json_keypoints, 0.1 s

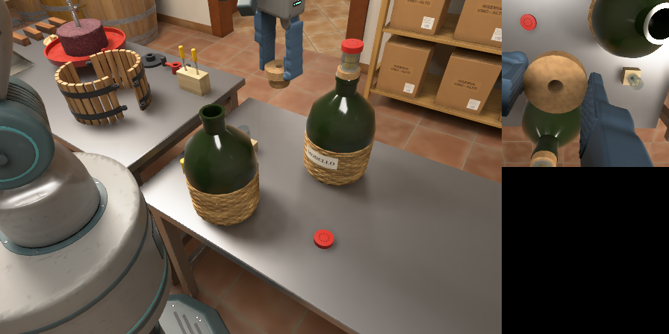R 475 0 431, -1 5 -100, -16 99 5, 51. Camera 140 -505 745, 35 63 -69, 85 -53 -6
{"arm": {"points": [475.8, -5.7, 550.8, 480.6, -34.6, 429.1, 469.2, 35.4, 432.8]}}

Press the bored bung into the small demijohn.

{"arm": {"points": [442.5, 33.2, 564.8, 445.5, 9.0, 443.1, 434.8, 71.0, 446.9]}}
